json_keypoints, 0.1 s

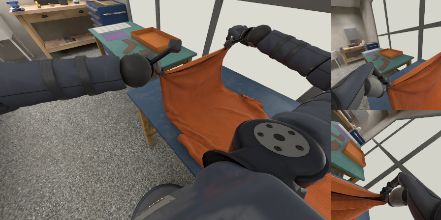R 484 -732 1062, 39 -47 -79, 78 -28 55, 0, tips 14 42 125, 23 49 125, 7 52 126, -10 43 56, -22 42 51. L 464 -269 1063, 15 -57 -81, -92 21 -32, 0, tips 12 -43 123, 22 -43 123, 7 -54 126, -10 -43 56, -22 -42 51. Base. Head -35 50. Camera 114 -45 1324, 53 -37 -77, -57 -82 0
{"right": {"points": [437.3, -675.5, 1157.4, 476.3, -729.0, 1056.9, 492.0, -734.7, 1068.0], "thumb": [13.9, 41.6, 124.7], "index": [23.4, 48.9, 125.3], "middle": [6.8, 51.6, 125.6], "ring": [-10.1, 43.5, 55.7], "little": [-21.9, 42.1, 50.6]}, "left": {"points": [446.4, -200.5, 1160.4, 455.1, -266.9, 1060.3, 473.6, -271.0, 1066.7], "thumb": [12.3, -43.2, 123.4], "index": [21.7, -43.3, 123.2], "middle": [7.2, -54.5, 125.7], "ring": [-10.4, -42.6, 55.9], "little": [-21.9, -41.8, 50.6]}, "base": [0.0, 0.0, 0.000], "head": [-0.611, 0.873]}

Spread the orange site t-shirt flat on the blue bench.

{"right": {"points": [461.4, -675.7, 1134.0, 499.5, -728.5, 1032.7, 515.4, -734.1, 1043.5], "thumb": [19.1, 76.6, 106.3], "index": [18.5, 32.8, 117.3], "middle": [4.2, 34.3, 115.9], "ring": [-10.2, 43.7, 55.6], "little": [-21.3, 41.4, 51.0]}, "left": {"points": [470.1, -200.2, 1136.6, 478.2, -265.9, 1036.1, 496.8, -270.0, 1042.2], "thumb": [19.8, -75.2, 106.4], "index": [18.4, -31.8, 117.6], "middle": [5.2, -37.3, 116.6], "ring": [-10.6, -42.8, 55.8], "little": [-21.4, -41.7, 50.5]}, "base": [0.2, 0.0, 0.000]}
